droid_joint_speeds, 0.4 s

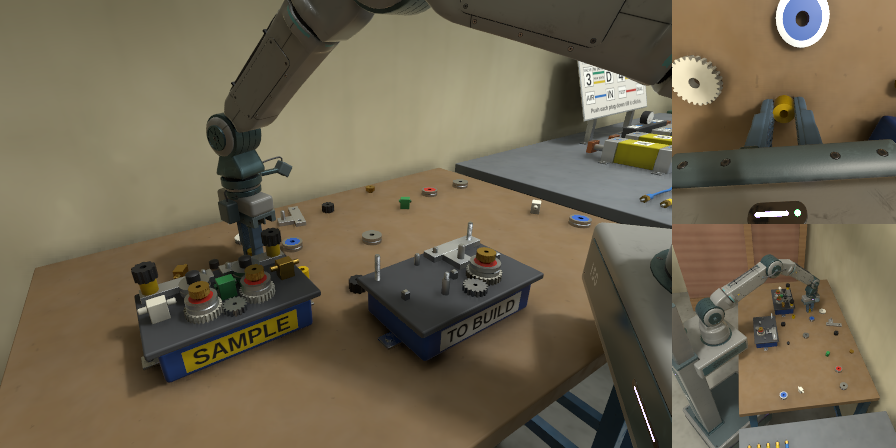R joints 10 64 -1 66 1 50 -78, 698 -119 16, 0 0 -100, -92 38 0, 21. Torso joints 556. Base. Camera 299 397 359, 36 -83 -42, -92 -38 -5

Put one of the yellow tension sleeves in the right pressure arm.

[0.04, -0.33, 0.00, 0.42, 0.00, -0.09, 0.00, 1.00, 0.000, 0.000, 0.000, 0.000]
